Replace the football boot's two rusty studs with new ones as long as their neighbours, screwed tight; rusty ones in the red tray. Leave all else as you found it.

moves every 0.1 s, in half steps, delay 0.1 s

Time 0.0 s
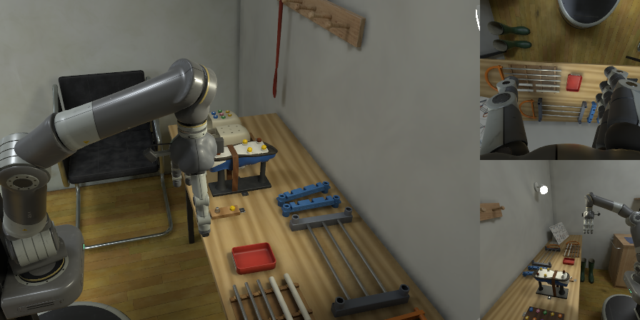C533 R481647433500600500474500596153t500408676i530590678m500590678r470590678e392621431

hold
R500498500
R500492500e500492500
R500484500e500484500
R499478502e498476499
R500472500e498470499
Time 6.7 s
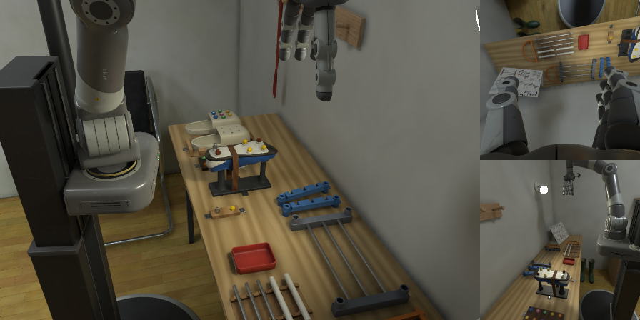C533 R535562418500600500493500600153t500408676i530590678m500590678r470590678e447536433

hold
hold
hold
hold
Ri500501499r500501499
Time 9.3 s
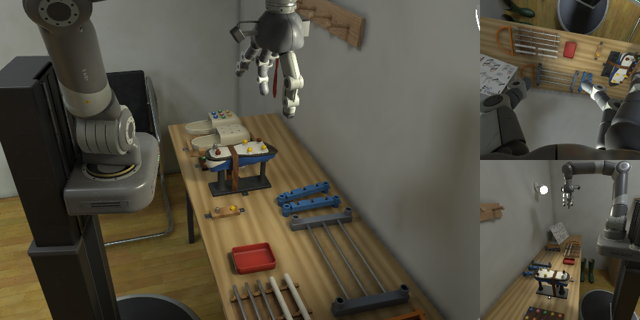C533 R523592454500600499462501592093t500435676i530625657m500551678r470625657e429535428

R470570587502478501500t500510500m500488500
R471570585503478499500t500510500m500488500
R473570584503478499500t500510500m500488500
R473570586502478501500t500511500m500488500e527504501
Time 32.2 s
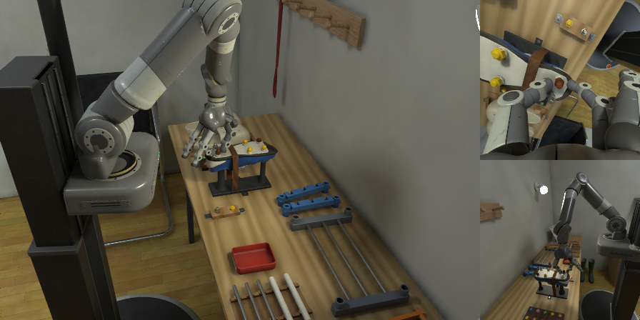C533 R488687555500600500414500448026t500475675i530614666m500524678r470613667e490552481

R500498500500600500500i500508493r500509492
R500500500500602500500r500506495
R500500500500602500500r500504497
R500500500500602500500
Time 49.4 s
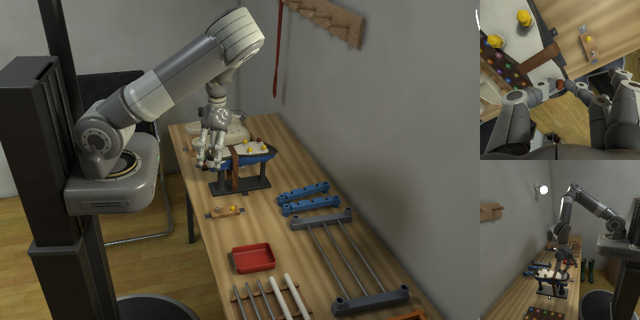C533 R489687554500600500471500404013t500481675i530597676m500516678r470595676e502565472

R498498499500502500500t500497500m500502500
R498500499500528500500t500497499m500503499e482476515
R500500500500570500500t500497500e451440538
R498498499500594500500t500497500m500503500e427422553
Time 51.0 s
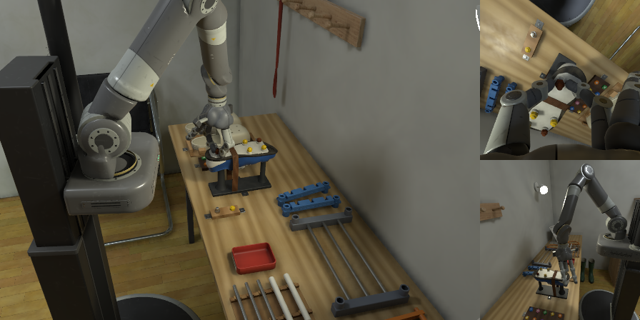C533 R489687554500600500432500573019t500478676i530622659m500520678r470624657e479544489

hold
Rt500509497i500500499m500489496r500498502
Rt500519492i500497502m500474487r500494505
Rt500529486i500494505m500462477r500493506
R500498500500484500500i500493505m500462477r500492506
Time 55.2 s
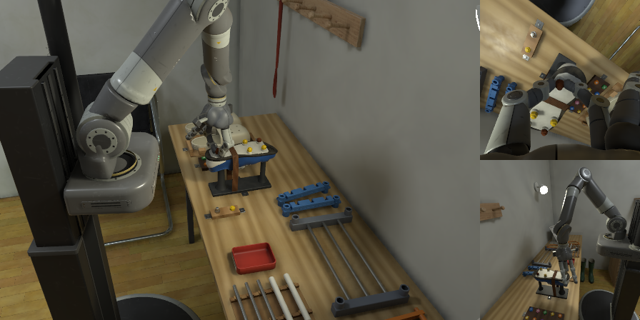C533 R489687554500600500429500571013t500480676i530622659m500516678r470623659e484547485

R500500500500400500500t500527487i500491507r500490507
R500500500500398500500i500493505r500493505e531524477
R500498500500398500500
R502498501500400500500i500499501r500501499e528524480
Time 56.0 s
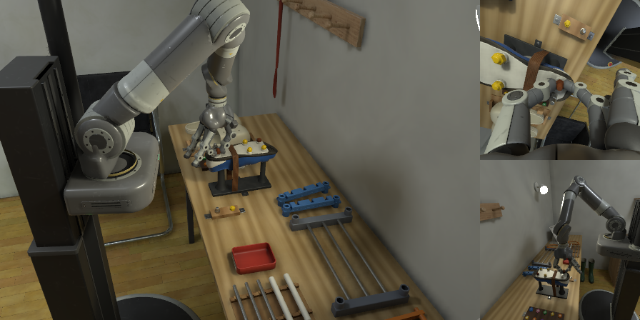C533 R489687554500600500423500436010t500482675i530608670m500515677r470604673e495556478

R499498502502416501500e542552470
R497498501500450500500
Rt500518492m500471486r500503498
R497500501500502500500t500505498m500491497r500501499
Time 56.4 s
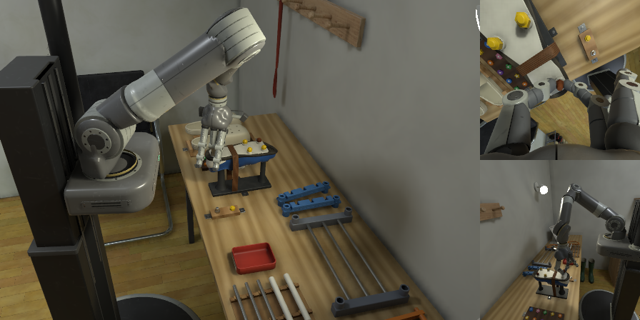C533 R489687554500600499472499404010t500482675i530608670m500515677r470603673e503565472

R497498501502506501500t500499500m500501500r500501500
Rt500498500m500502500
R497500501500512500500t500497500m500502500
R498500499500548500500t500495500i500501499m500504499r500503498e464456524
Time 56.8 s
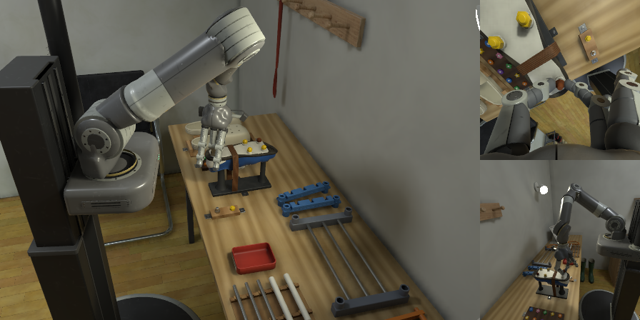C533 R489687554500600500470500405015t500480675i530608670m500518678r470602674e503565472

R499500497500584500500t500494500i500508494m500506499r500512492e431420548
R498498499500600500500i500509493m500506500r500516489e426424551
R502496501500602500500t500498501i500511492m500504501r500515489
R504498499500600500500i500510492m500501501r500511491
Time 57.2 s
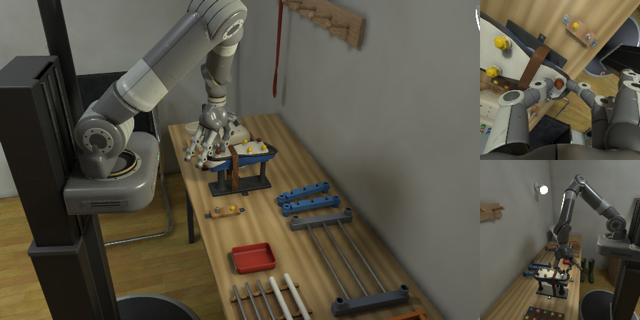C533 R488687554500600500418500442026t500474675i530615665m500523678r470615665e489551481

R503500499500600500500r500505496
R498500499500602500500i500505496r500505495
R497500501500604500500
R500500500500604500500r500504496
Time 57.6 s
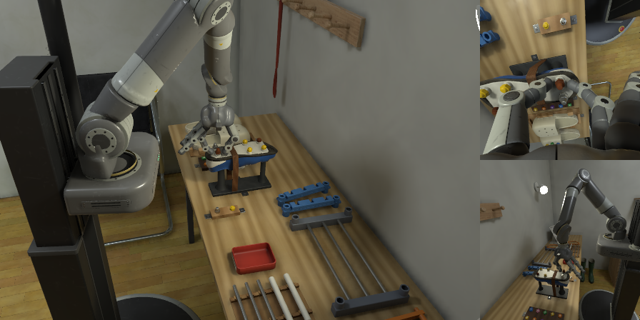C533 R489687554500600500400500507027t500474676i530623658m500524678r470621660e485548484

R501498498500602500500i500502498r500503497
R500498500500570500500r500503497
R498500499500528500500
R500500500500508500500r500503497
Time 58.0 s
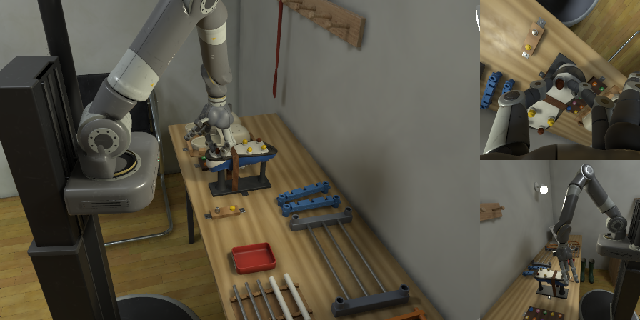C533 R489687554500600500429500570027t500474676i530623659m500524678r470620662e479544489

Rr500506495
hold
hold
R501502498500490500500t500503500i500502498m500497500
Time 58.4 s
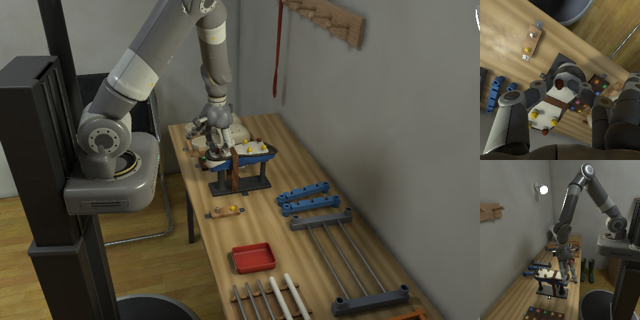C533 R489687555500600500432500573027t500474676i530623659m500524678r470621660e479544489

R501504498500484500500t500506500m500494500
R500504500500490500500
Rt500506500m500494500
Rt500506500m500494500
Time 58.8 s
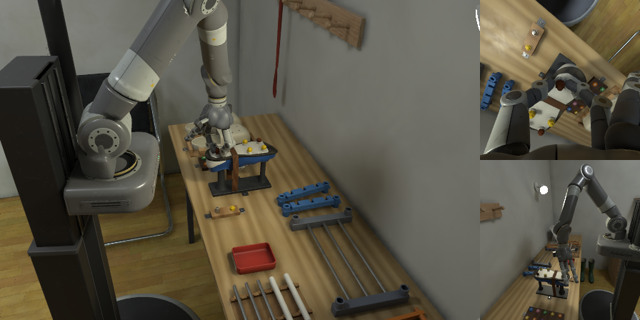C533 R489687554500600500426500568018t500478676i530622659m500520678r470624657e480545489

Rt500501500m500494500
Rt500504499i500502498m500495498
R500500500500492500500t500509496i500499501m500487494r500497503
R500500500500458500500t500514494i500495504m500481491r500493506
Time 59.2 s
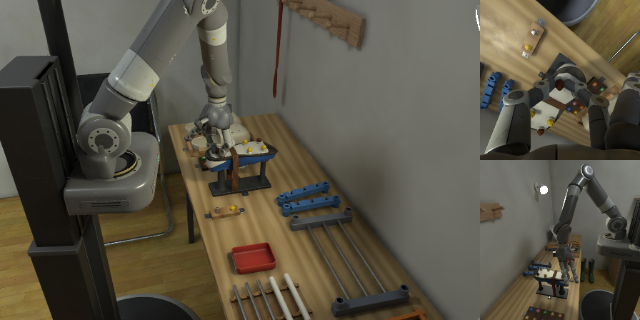C533 R489687554500600500426500567014t500480677i530622660m500517679r470624657e480545489

R500500500500420500500t500514494i500492506m500480491r500491508
R500500500500404500500t500515494i500491507m500480491r500492507
R500498500500402500500i500492506r500492506
R500498500500402500500i500492505r500492505
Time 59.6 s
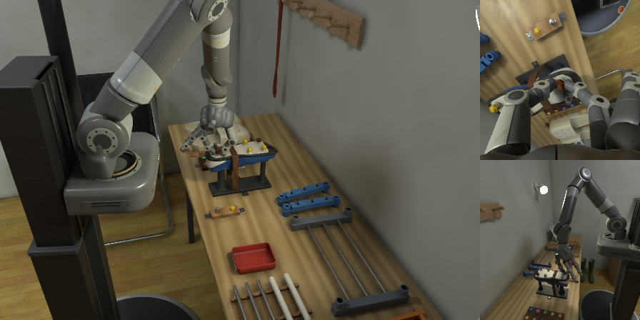C533 R489687554500600500401500513011t500481676i530614666m500516678r470615665e483547486

R500498500500402500500i500494504r500494504
R500498500500402500500i500495503r500494504e526520479
R500496500500408500500i500494503r500492505
R501496498500444500500i500495503r500494503
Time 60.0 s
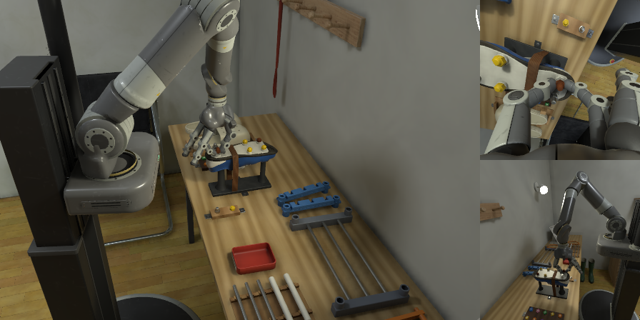C533 R489687554500600500419500441011t500482676i530606671m500516678r470607670e489551481

R498494499500482500500i500495502r500497502
R497492501i500495502r500498501
R500488500i500496502r500497502
R501482498i500495502r500498501
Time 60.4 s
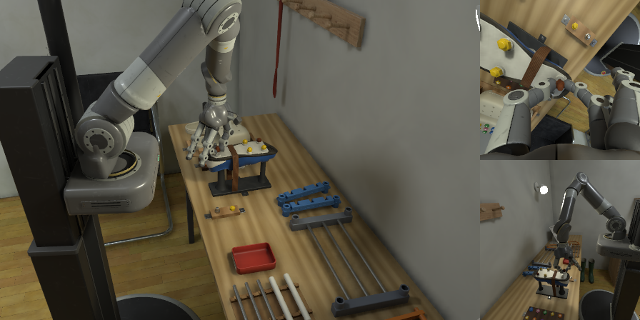C533 R489685554500600500430500429011t500482676i530599674m500516678r470602673e490552480

R500480500
R500480500
R500484500
R500490500
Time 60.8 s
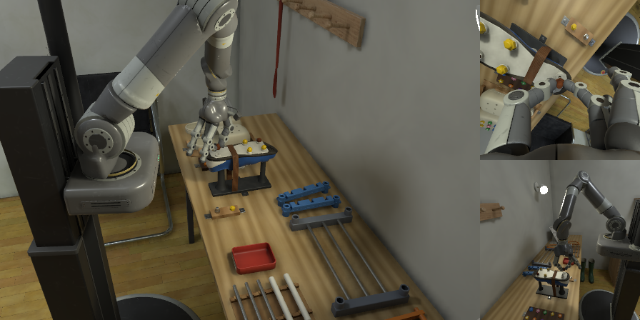C533 R489681554500600500430500429011t500482676i530595676m500516678r470601674e488549478

R500494500
hold
hold
hold
R501492496500504500500
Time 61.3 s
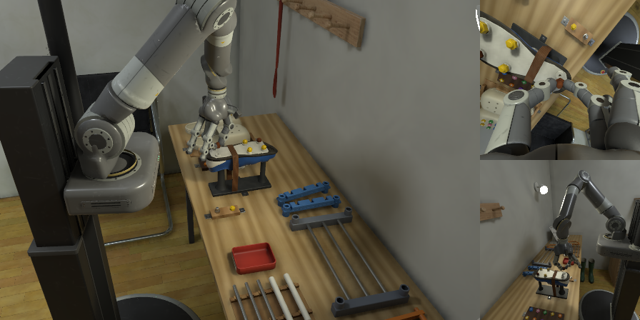C533 R489680554500600500430500429011t500482676i530595676m500516678r470601674e487549477

R503486491500510500500
R506488483500522500500
R507492475500534500500
R512494466500546500500
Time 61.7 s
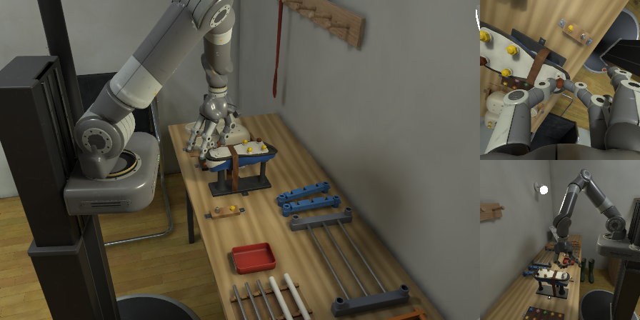C533 R489678552500600500424500436011t500482676i530595676m500516678r470601674e485547475

R514494460500554500500
R516496453500564500500
R518500447500570500500
R517500444499572502500
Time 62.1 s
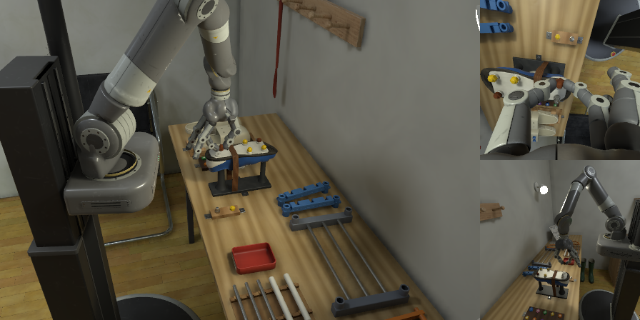C533 R492677544500600500404500472011t500482676i530595676m500516678r470601674e478542471

R517500444499572502500
R519500445498572499500
R519500445498572499500
R519502445500574500500
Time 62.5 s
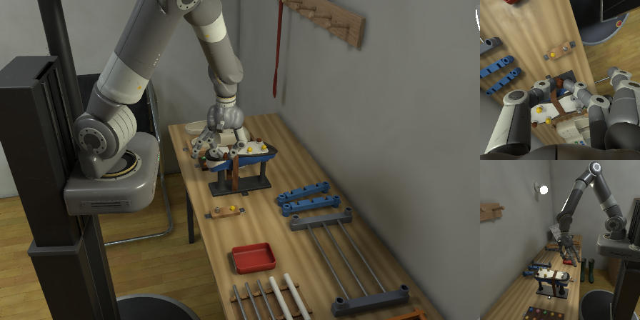C533 R497677530500600500406500535011t500482676i530595676m500516678r470601674e468536467

R519506445500574500500
R519508445498572499500
R518512447498572499500
R518518447500572500500
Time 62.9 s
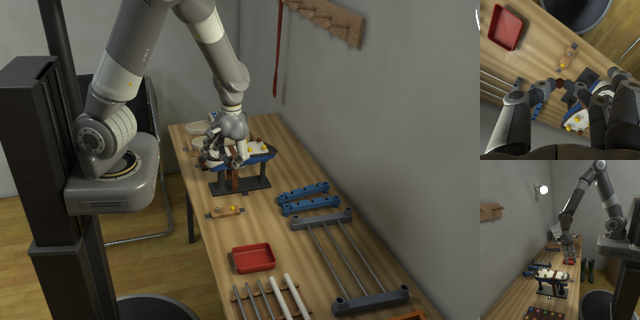C533 R501678519500600500435500576011t500482676i530595676m500516678r470601674e464534466

R519524445500572500500
R516528446500572500500
R516530448500570500500
R518534447498570499500
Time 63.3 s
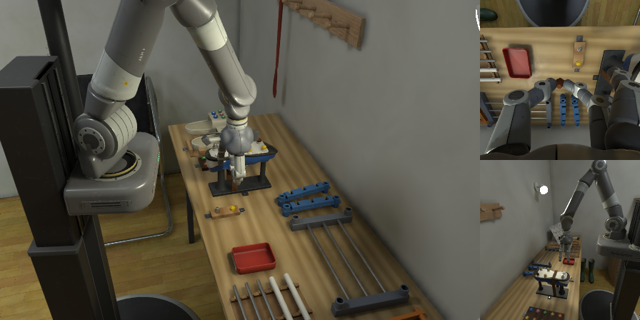C533 R505683507500600500486499599011t500482676i530595676m500516678r470601674e464534466

R518536447498570499500
R517538449500568500500e527514495
R517538449500568500500e529516495
R518538447498570499500e530516500
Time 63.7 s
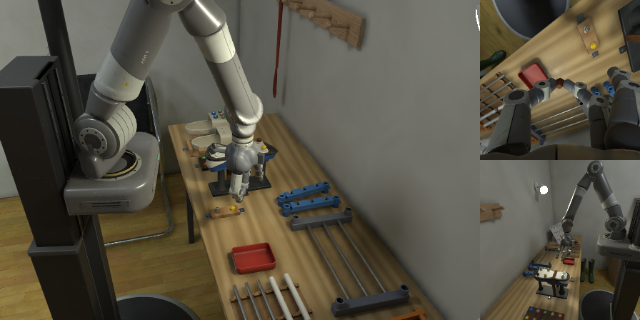C533 R508691495499600500540500592011t500482676i530595676m500516678r470601674e469537465

R517538449499568497500
R514536452499564497500
R513534456500560500500
R513532462500552500500
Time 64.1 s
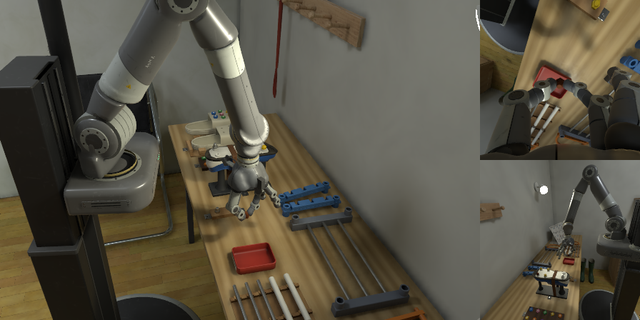C533 R512700484500600500581500559011t500482676i530595676m500516678r470601674e476541465

R511528468498542499500
R508524475498532499500
R506520483500524500500
R502516488500514500500
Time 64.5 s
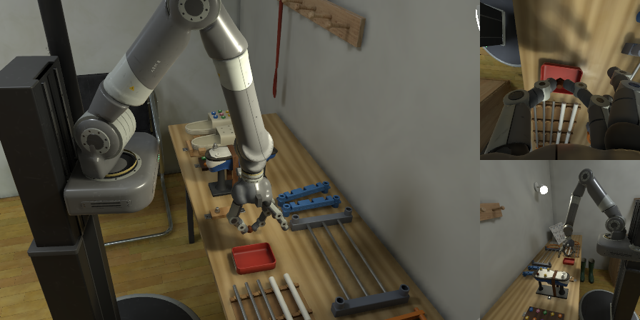C533 R515706477500600500596500529011t500482676i530595676m500516678r470601674e482545465

R502514494499506497500
R501508498499504497500
R500504500
R500502500
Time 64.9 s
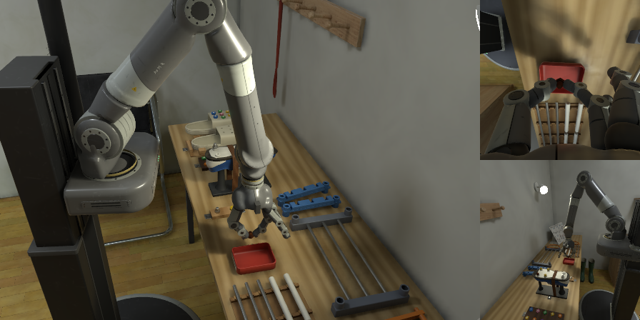C533 R515710475500600500598500521011t500482676i530595676m500516678r470601674e485547466

hold
hold
hold
hold
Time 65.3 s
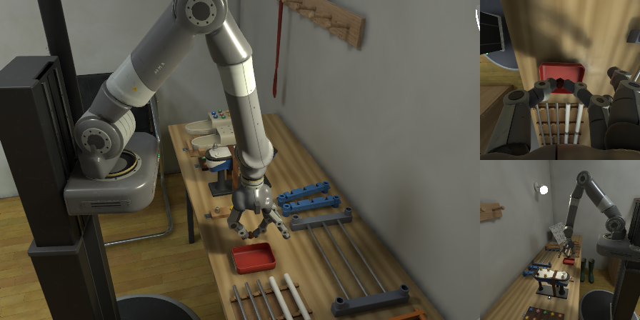C533 R515710475500600500598500521011t500482676i530595676m500516678r470601674e485547466

R501508498
R503518499
R503530499
R503538497
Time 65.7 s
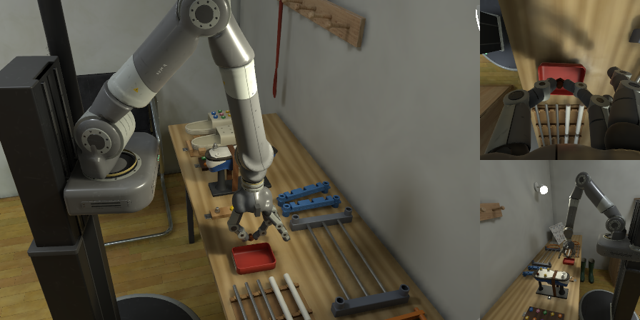C533 R516713475500600500598500521011t500482676i530595676m500516678r470601674e487548467

R503544499
R503548499
R500542500
R500532500500500500500
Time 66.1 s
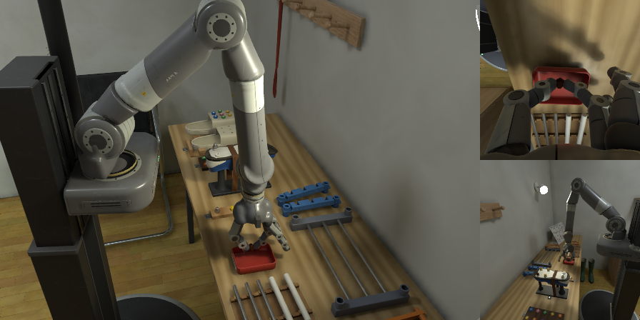C533 R516724474500600500598500521011t500482676i530595676m500516678r470601674e497558470

R500522500
R500514500
R500508500
R500504500t500510496m500485494r500499500
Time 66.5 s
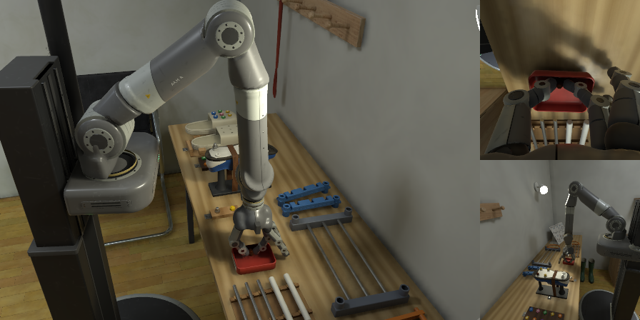C533 R516727475500600500598500521011t500482676i530595676m500516678r470601674e499561471

R500502500500498500500t500503499m500495498
R500502500500496500500t500499500m500501500r500501500
R500502500500496500500t500498500m500502500r500501500
Rt500497500m500503500
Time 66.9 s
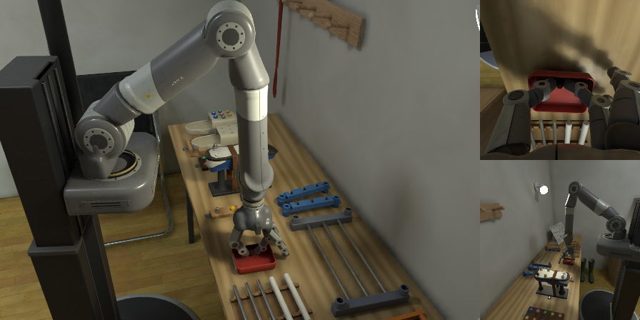C533 R516728475500600500597500523013t500481676i530595676m500517678r470601674e499561471

Rt500496500m500504500
R500500500t500494500i500514493m500505500r500511493
Rt500496500i500520489r500517489
Ri500522486m500502500r500516488
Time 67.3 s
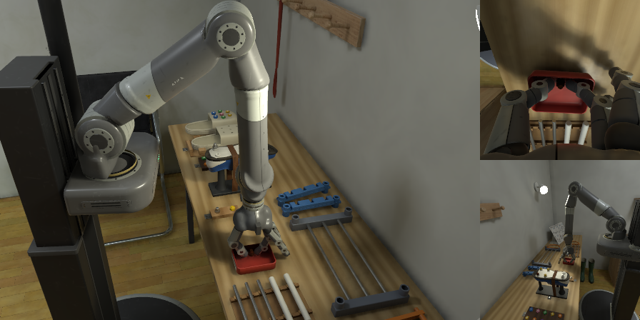C533 R516728475500600500597500523022t500477676i530601673m500522678r470606672e500561471

Ri500515489r500514489
Ri500511491r500509492
Ri500507494r500507494
R500498500t500499500i500505496m500501500
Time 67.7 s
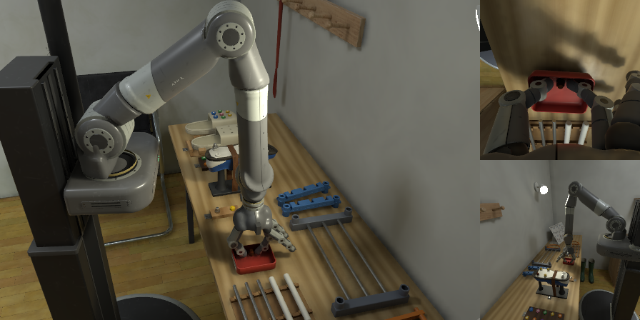C533 R516728475500600500597500523025t500475676i530622659m500523678r470623658e500561471

R500488500
R500476500
R500458500t500499500
R498442499500502500500
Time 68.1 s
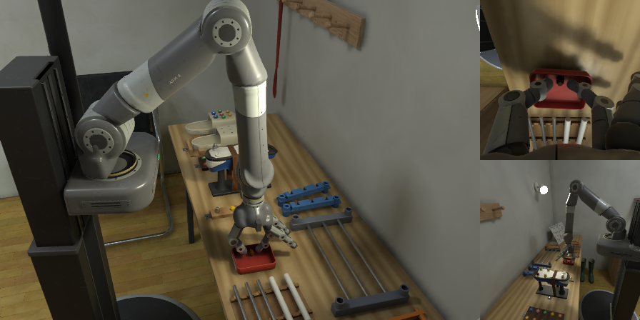C533 R516724475500600500597500523026t500474676i530625657m500524678r470624657e498559470

R499426508500506500500
R502416520500514500500
R505420542499530502500
R507432561501544503500
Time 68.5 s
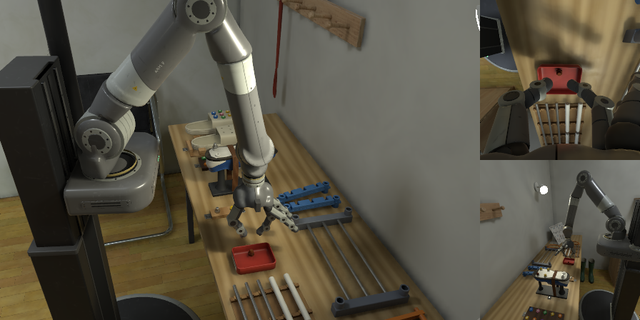C533 R516707478501600500599499515027t500474676i530624657m500524678r470624657e485547468

R508446577502552501500
R508458581500558500500
R508466583499560502500
R508472583500558500500
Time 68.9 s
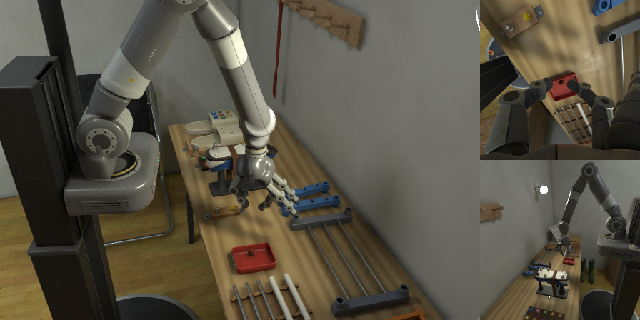C533 R518695495500600500596500473027t500474676i530624657m500524678r470624657e474540477

R508472581500558500500e481496542
R508472583502560501500
R508472583502560501500
R508472583500558500500
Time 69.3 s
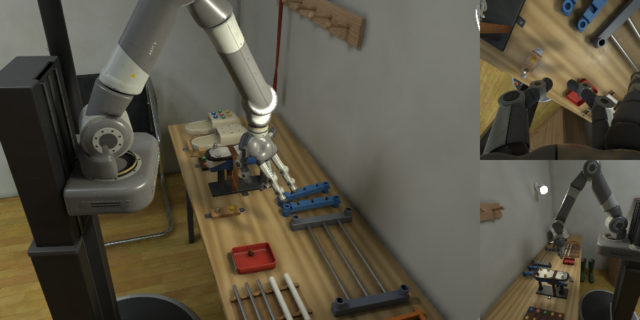C533 R520689513500600500574500432027t500474676i530624657m500524678r470624657e470539488

R508472583500558500500
R508472581500560500500
R510474582500560500500
R510474584501560498500
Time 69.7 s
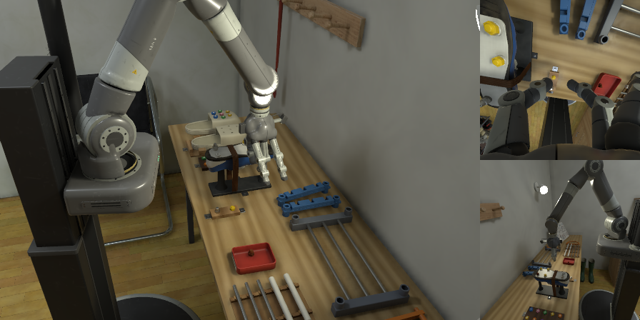C533 R522683532500600500535500406027t500474676i530624657m500524678r470624657e466539498

R508476583501560498500
R508478583500560500500
R510484584500560500500
R508488583500560500500
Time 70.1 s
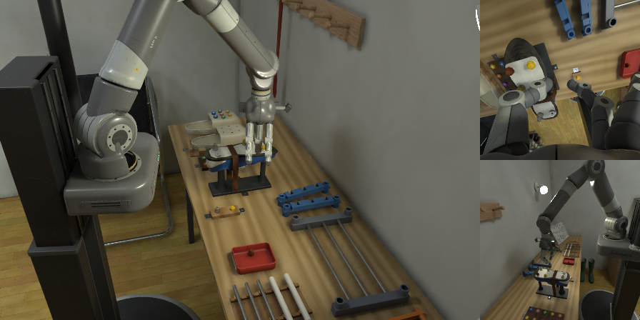C533 R523677551500600499489499401027t500474676i530624657m500524678r470624657e463542508

R506492580503556499500
R506496574503552499500
R507502561500546500500
R505504553500538500500
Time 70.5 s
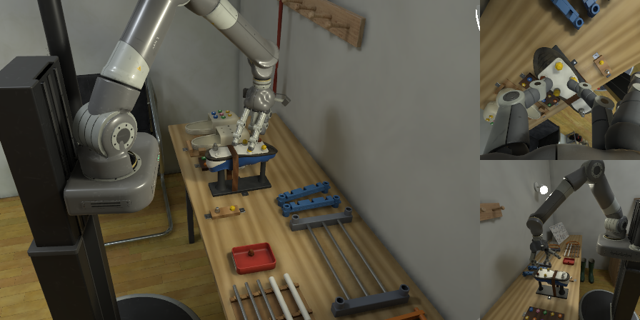C533 R525676568500600500449500414027t500474676i530624657m500524678r470624657e462547520

R505506542501530498500
R505508529501522498500
R502512518502512501500
R501512509502506501500
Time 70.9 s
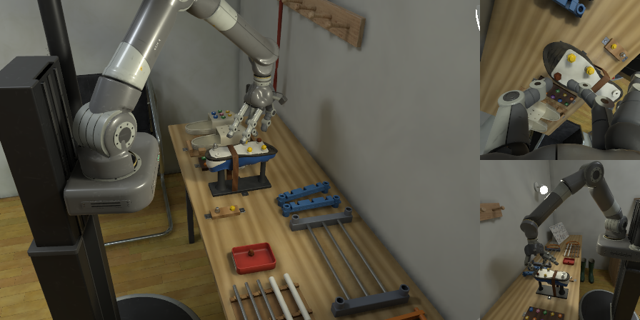C533 R526678576500600500431499427027t500474676i530624657m500524678r470624657e461552527

R499508502
R500504500501500498500
hold
hold
